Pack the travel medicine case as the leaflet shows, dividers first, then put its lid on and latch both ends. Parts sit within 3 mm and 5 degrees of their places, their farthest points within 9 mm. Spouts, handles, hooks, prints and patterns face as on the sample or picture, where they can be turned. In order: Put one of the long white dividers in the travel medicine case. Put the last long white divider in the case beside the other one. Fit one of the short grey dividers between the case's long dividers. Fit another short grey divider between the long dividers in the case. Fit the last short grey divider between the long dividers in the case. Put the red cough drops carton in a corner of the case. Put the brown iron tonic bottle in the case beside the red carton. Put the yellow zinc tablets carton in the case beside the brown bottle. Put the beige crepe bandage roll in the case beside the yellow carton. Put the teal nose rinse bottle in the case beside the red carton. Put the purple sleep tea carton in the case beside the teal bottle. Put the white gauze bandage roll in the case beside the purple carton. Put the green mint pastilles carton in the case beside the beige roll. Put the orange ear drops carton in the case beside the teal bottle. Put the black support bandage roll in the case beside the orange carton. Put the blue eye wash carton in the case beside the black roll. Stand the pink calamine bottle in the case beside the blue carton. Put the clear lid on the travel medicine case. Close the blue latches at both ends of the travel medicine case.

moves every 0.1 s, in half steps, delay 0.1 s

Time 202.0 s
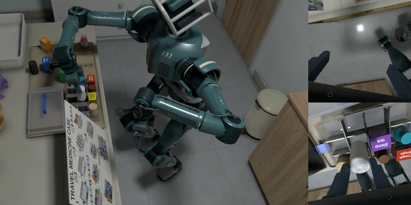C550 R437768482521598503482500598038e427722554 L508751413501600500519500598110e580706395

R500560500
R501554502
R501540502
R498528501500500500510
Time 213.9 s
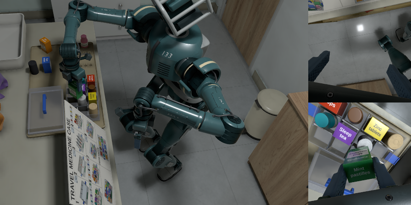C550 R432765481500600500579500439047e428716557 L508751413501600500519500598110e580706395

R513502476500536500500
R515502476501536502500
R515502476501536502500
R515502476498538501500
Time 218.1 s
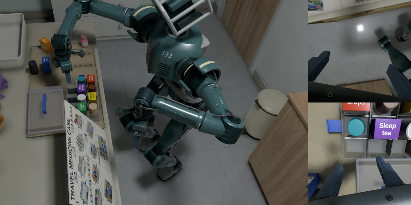C550 R415775509500600499543499410062e430720583 L508751413501600500519500598110e580706395

R447502586500484500500
R445504587500484500500
R447502586502484499500
R447502586502484499500
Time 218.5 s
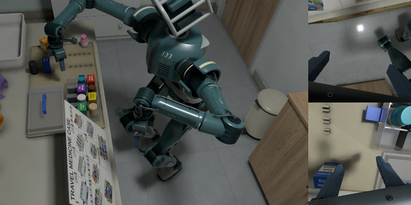C550 R403775528499600499554499416062e435722597 L508751413501600500519500598110e580706395

R447502586500484500500
R448504588500484500500e520502533
R446504589501484502500e518498528
R447502586501484502500
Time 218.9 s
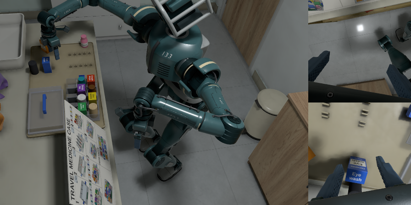C550 R392776547500600499564499423062e439724605 L508751413501600500519500598110e580706395

R447502586500484500500
R447502584500484500500
R448504583503484501500
R453502578503484501500
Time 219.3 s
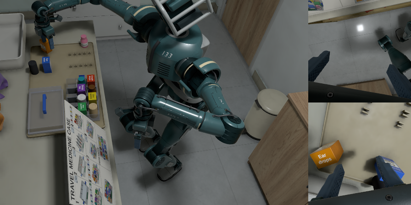C550 R380776566500600499573499431062e442724609 L508751413501600500519500598110e580706395

R465500559500488500500
R477500538500492500500
R489500517
hold
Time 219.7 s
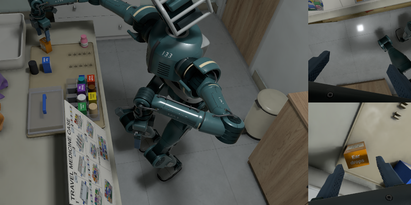C550 R372777579500600499579499438062e441725608 L508751413501600500519500598110e580706395

hold
R500512500
R498524501
R498536501
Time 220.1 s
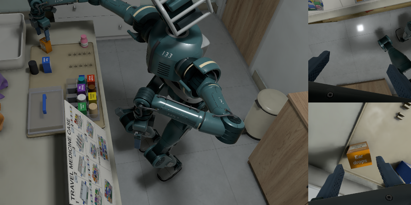C550 R372777580500600500579500438062e441725608 L508751413501600500519500598110e580706395

R500538500
R502536499
R500528500
R500514500
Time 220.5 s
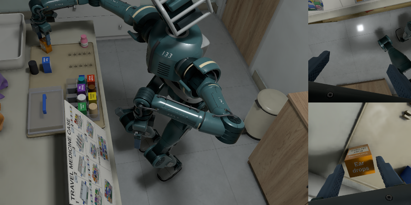C550 R372785580500600500579500438062e441727608 L508751413501600500519500598110e580706395

R500504500
hold
R500500500500500500482
hold
hold
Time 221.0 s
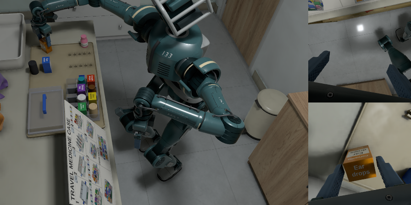C550 R371787580500600500579500438061e441727608 L508751413501600500519500598110e580706395

hold
R501498502
R500484500
R500464500
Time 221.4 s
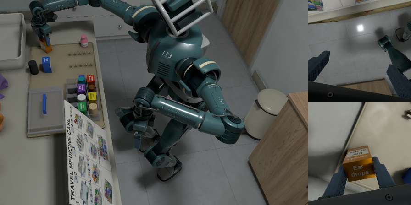C550 R372787580500600500579500438047e441727608 L508751413501600500519500598110e580706395

R500436500
R501414497
R506404492500502500500e499474496
R514410478500506500500e498470494
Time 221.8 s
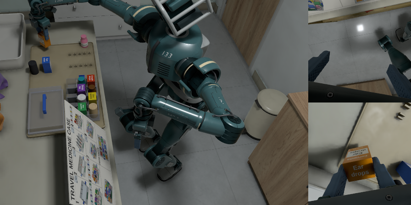C550 R372774580500600499579500438047e441724608 L508751413501600500519500598110e580706395

R532442451500514500500
R549476428500522500500
R558498416500524500500
R561506413499524498500
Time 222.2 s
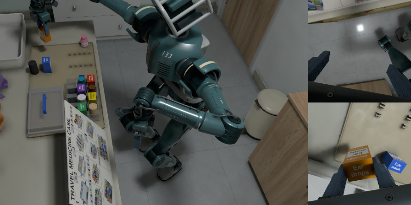C550 R378761570499600500572501431047e442721608 L508751413501600500519500598110e580706395

R559510414499526498500
R559510414499526498500
R557508415500526500500
R559508414500526500500
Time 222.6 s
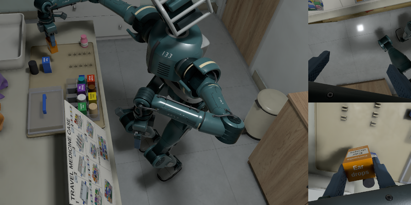C550 R391763551499600500558500418047e441721607 L508751413501600500519500598110e580706395

R559508414499526498500e480490467
R559506414499526498500e478488461
R557506415498526501500e479486458
R557508415498524501500
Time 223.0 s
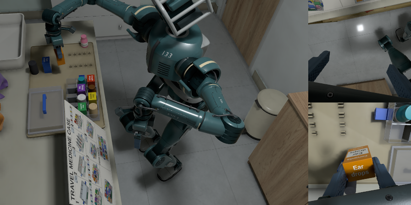C550 R404764532500600500541500409047e436719599 L508751413501600500519500598110e580705395

R556506417500524500500
R553506422500524500500
R541504441500518500500
R527504461499512498500
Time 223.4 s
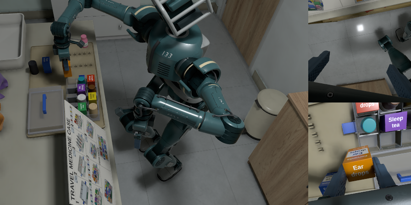C550 R417766514499600500524500403047e431717588 L508751413501600500519500598110e580706395

R512502481
hold
hold
hold
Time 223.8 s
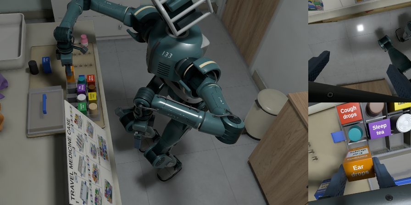C550 R420766509500600500518500402047e430717583 L508751413501600500519500598110e580706395

hold
R500516500
R500534500
R500552500
R500560500
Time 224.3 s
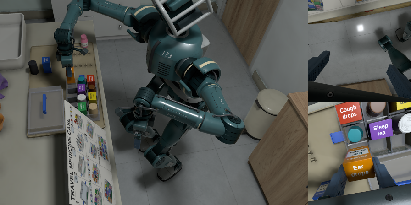C550 R420770509500600500518500402047e430718583 L508751413501600500519500598110e580706395

R498560501
R500554500
R501540502
R501528502501500502510e499504498
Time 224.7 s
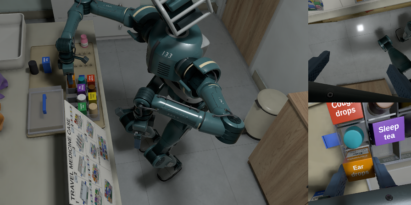C550 R420783509500600500518500402047e430723583 L508751413501600500519500598110e580706395

R500514500500500500509e500498500
hold
hold
hold
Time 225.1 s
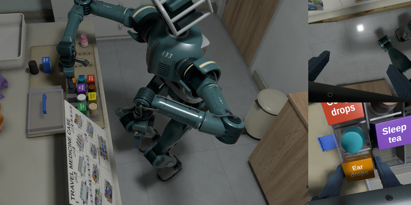C550 R420786509500600500518500402056e429724583 L508751413501600500519500598110e580706395

R500500500
hold
hold
R500500500500500500488
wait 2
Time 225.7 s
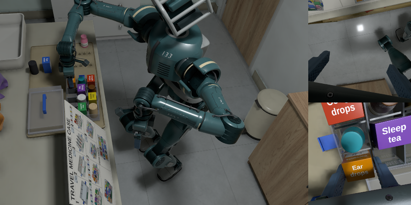C550 R420786509500600500518500402048e429724583 L508751413501600500519500598110e580706395

hold
hold
R500496500
hold
R498498501
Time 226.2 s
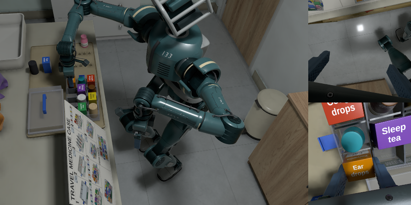C550 R420786509500600500518500402047e429724583 L508751413501600500519500598110e580706395

hold
R498504501
hold
hold
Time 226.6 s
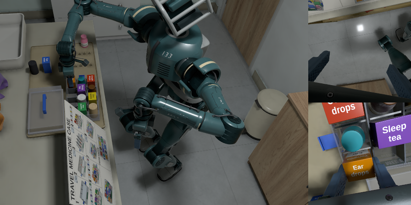C550 R420786509500600500518500402047e429724583 L508751413501600500519500598110e580706395

R500500500500500500510
R500500500500500500509
hold
hold
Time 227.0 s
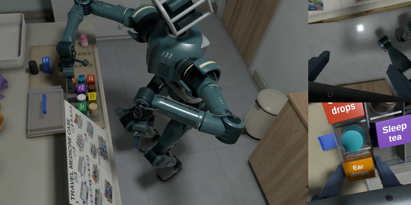C550 R420786509500600500518500402056e429724583 L508751413501600500519500598110e580706395

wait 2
R500478500
R496454501
R484442508
R465444516500500500497
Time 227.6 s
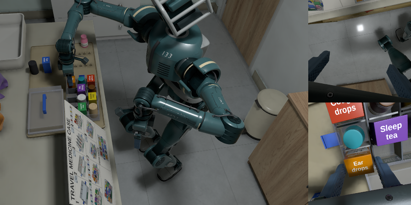C550 R419782509500600500518500402056e430722584 L508751413501600500519500598110e580706395

R440468529
R422494538
R415506542
R413508543
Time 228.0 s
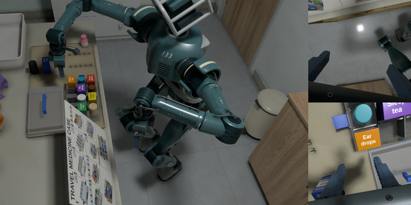C550 R408774515500600500518500402053e431721586 L508751413501600500519500598110e580706395

R413506543
R413506541e497500492
R414506540e495498485
R416508540e495498480
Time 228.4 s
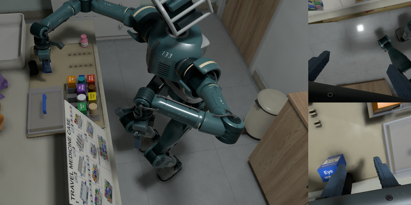C550 R389776524501600500518500402053e431722586 L508751413501600500519500598110e580706395

R420508538
R425504534
R443504526
R464504517
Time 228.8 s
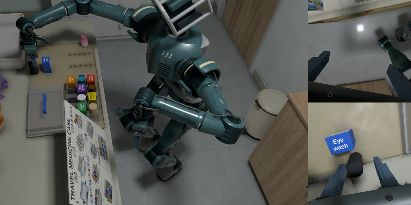C550 R371777533501600500518499402053e429722580 L508751413501600500519500598110e580706395

R484500508
hold
R500500500
hold
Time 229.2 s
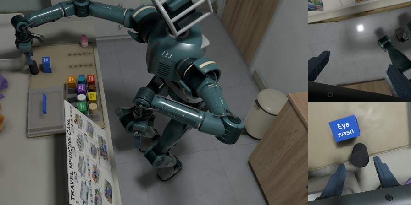C550 R366777535500600500519500402053e428723577 L508751413501600500519500598110e580706395

R500502500
R500510500
R500520500
R500532500
R500538500
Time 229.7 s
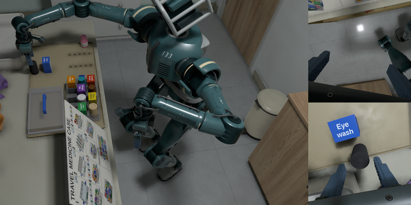C550 R366779535500600500518500402053e428723577 L508751413501600500519500598110e580706395

R500534500
R500524500
R500512500
hold
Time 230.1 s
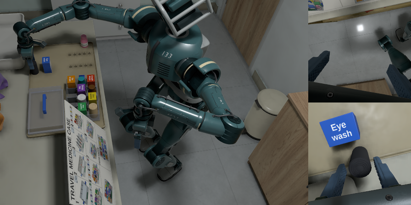C550 R366786535500600500518500402053e428726577 L508751413501600500519500598110e580706395

hold
R500500500498502501483
hold
R500500500500500500500
